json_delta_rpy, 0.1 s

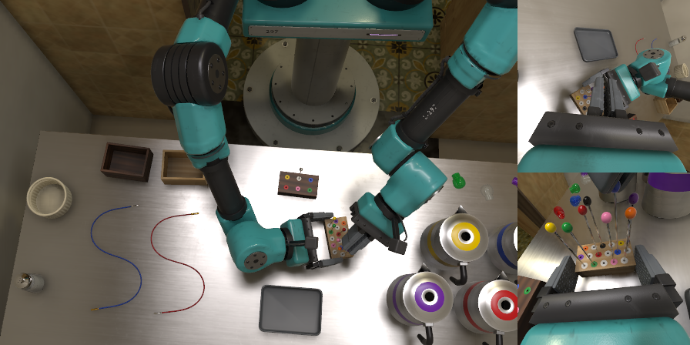R 691 -21 33, -18 92 -34, 98 19 0, 90. L 714 10 131, 57 -60 -56, -47 -80 38, 6. Camera 877 -163 1230, -27 -2 -96, -4 100 -1

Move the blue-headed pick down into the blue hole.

{"right": {"grip": 0.87}, "left": {"position": {"x": 0.0, "y": 0.0, "z": -1.9}, "grip": 0.05}}
